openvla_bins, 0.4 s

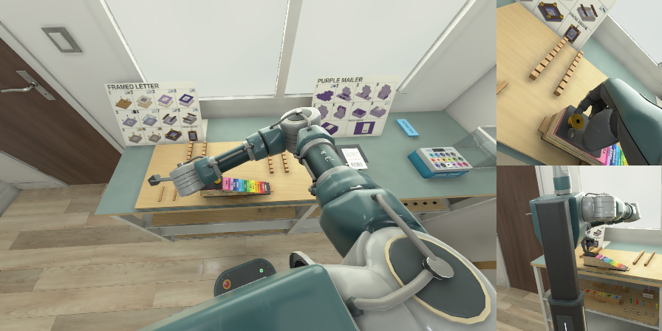R -178 59 648, 0 56 83, -6 -83 56, 11, tips 13 29 124, 16 64 125, 7 45 69, -10 42 62, -21 40 56. Base. Head -18 56. Camera 1467, 0 -56 -83

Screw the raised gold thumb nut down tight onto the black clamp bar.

128 128 128 128 128 128 46 123 114 131 130 142 131 128 128 128 128 128 128 128 128 128 128 128 128 128 128
